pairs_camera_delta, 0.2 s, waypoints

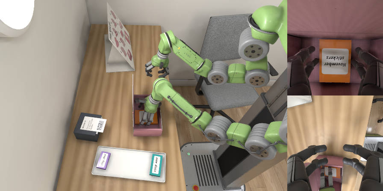R 65 -120 1184, -22 61 76, 97 11 20, 36, tips 18 -26 131, 18 26 130, -18 26 131, -18 -26 131. L -2 110 1121, -36 59 73, -4 -79 62, 102, tips 18 59 147, 18 -59 147, -18 -53 148, -18 53 148. Base. Camera 976, 5 -62 -79

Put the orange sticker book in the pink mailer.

R: position x=+0 y=+0 z=-1 rotation rx=-0.2 ry=+0.2 rz=+0.1 grip=-1 thumb thumb_x=+0 thumb_y=+0 thumb_z=+0 index index_x=+0 index_y=+0 index_z=+0 middle middle_x=+0 middle_y=-1 middle_z=+0 ring ring_x=+0 ring_y=-1 ring_z=+0 | L: position x=+4 y=-21 z=-27 rotation rx=-0.1 ry=+0.5 rz=+0.6 grip=+1 thumb thumb_x=+0 thumb_y=+0 thumb_z=+0 index index_x=+0 index_y=+0 index_z=+0 middle middle_x=+0 middle_y=-5 middle_z=-1 ring ring_x=+0 ring_y=+5 ring_z=-1 | base forward=+0 left=+0 turn_left=+0.0
